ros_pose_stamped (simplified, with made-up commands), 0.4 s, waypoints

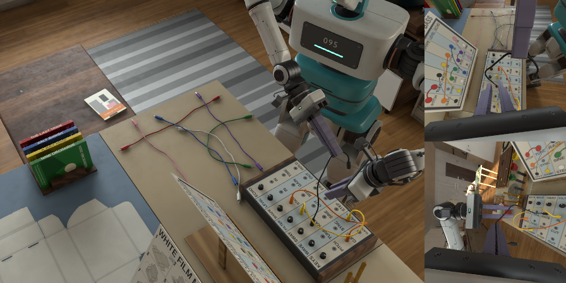R 451 201 345, 28 84 -46, -14 -43 -89, 2. L 508 242 256, -3 -50 -87, -100 5 0, 19. Base. Camera 1320 452 1325, -53 -41 -75, -62 79 0
right_pose: {position: {x: 0.4515, y: 0.2009, z: 0.3453}, orientation: {x: -0.842, y: 0.135, z: -0.084, w: 0.515}}
right_gripper: {position: 0.0021}
left_pose: {position: {x: 0.5075, y: 0.2419, z: 0.2564}, orientation: {x: 0.664, y: -0.701, z: 0.177, w: 0.189}}
left_gripper: {position: 0.0186}
base: {forward: 0.0000, left: 0.0000, turn_left: 0.000}

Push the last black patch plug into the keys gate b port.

right_pose: {position: {x: 0.4516, y: 0.2009, z: 0.3455}, orientation: {x: -0.842, y: 0.135, z: -0.084, w: 0.515}}
right_gripper: {position: 0.0002}
left_pose: {position: {x: 0.4567, y: 0.2628, z: 0.3050}, orientation: {x: 0.665, y: -0.701, z: 0.080, w: 0.244}}
left_gripper: {position: 0.0486}
